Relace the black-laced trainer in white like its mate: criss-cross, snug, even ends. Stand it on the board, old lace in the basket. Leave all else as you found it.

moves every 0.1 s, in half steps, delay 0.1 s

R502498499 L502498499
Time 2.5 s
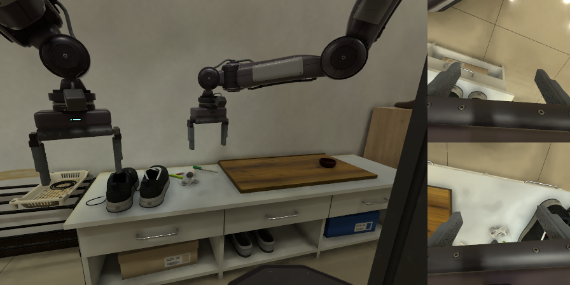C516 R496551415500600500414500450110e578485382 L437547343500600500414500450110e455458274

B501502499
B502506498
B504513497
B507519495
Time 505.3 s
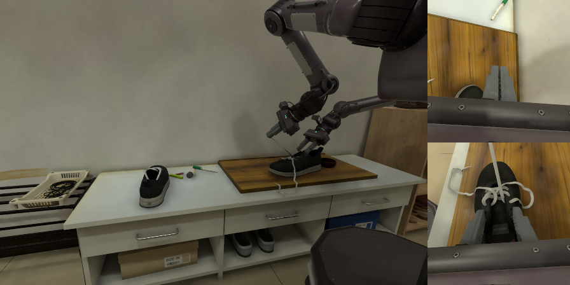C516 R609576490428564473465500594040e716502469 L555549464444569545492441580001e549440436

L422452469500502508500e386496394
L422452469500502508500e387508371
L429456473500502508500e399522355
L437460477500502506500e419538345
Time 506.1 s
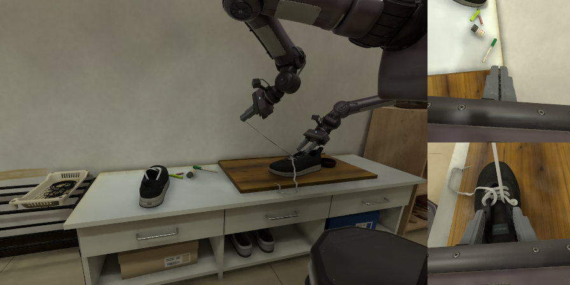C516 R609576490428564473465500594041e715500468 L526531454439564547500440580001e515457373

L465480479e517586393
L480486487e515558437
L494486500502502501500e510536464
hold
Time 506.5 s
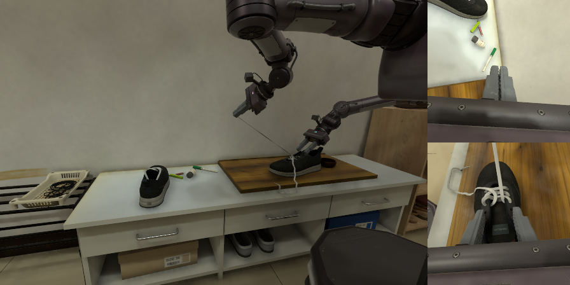C516 R608576490428564473465500594040e716502468 L520527451438563547500441580001e518469358

hold
hold
hold
R504488501
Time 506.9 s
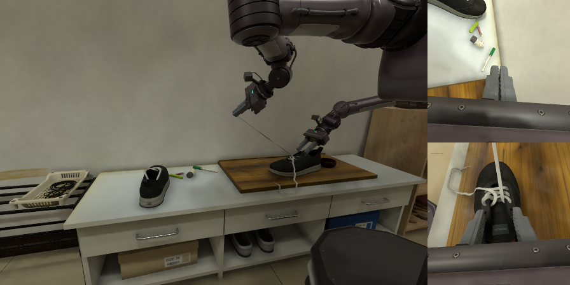C516 R608576490428564473465500594040e716502468 L520527451439563547501440580001e518469358

R504478501
R502482499500496500500
R501498498500492500500
hold
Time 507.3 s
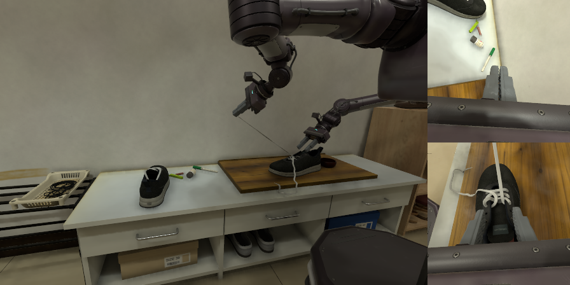C516 R609573491429564471462500593040e716501469 L520527451438563548501440580001e518470358

hold
hold
R502500499
R504502499500498500500
R504508499
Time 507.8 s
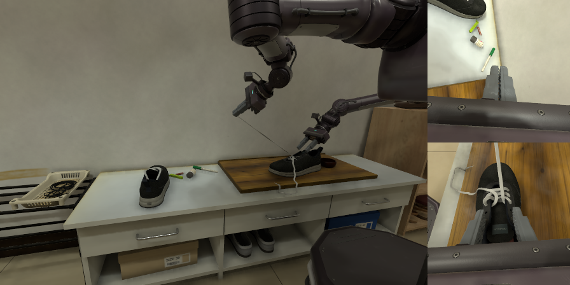C516 R609574490429564470461500592040e715500469 L520527451438563548501440580001e518470358

R502514499 L501496498
L504496491500496500500
L507496481500494500500
R502506499 L506496477500494500500
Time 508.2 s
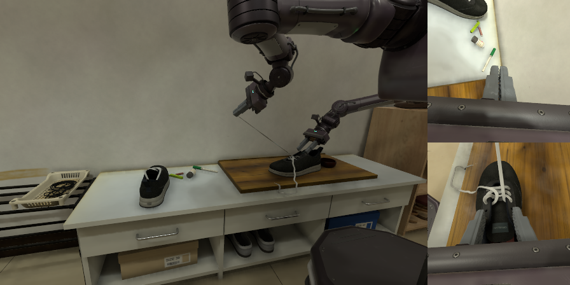C516 R609575490429564470461500592040e714501469 L521527449438563546499440580001e517467360

L503496476500494500500
L500496485
hold
hold
